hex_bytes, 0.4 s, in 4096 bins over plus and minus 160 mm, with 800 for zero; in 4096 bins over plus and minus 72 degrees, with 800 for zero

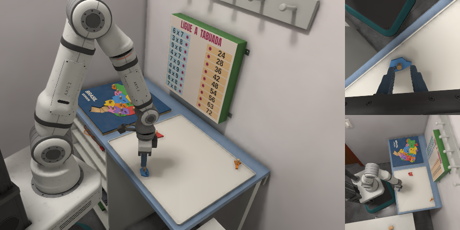R -33 757 774, 0 100 1, -8 -1 100, 30. Camera 1580, 6 57 82, 99 -10 0

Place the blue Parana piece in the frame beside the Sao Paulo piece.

7E97B382E7FF8007EEB9A
